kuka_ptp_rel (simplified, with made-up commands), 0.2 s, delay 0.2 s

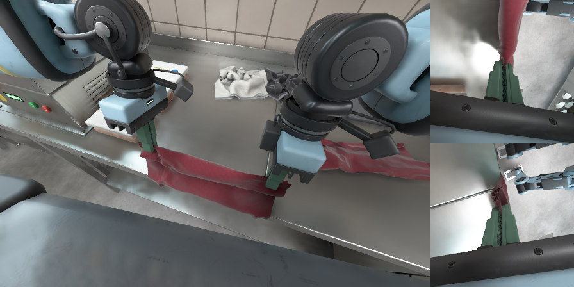R joints 128 28 -84 121 116 -92 11, 330 -69 111, -25 3 -97, -96 11 25, 3. L joints 136 48 -94 123 -62 96 -21, 360 194 110, -25 3 -97, -96 12 25, 3. Torso joints 379. Base. Head 12 54. Camera 196 15 391, 57 12 -81, 20 -98 0

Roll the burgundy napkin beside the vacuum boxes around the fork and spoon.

R: PTP_REL {A1 -0.58, A2 0.16, A3 -1.37, A4 -2.33, A5 -4.20, A6 0.09, A7 -2.95}
R: GRIP(0.8)
L: PTP_REL {A1 -0.84, A2 -1.47, A3 -1.03, A4 -2.86, A5 -4.17, A6 -1.77, A7 -1.81}
L: GRIP(0.0)
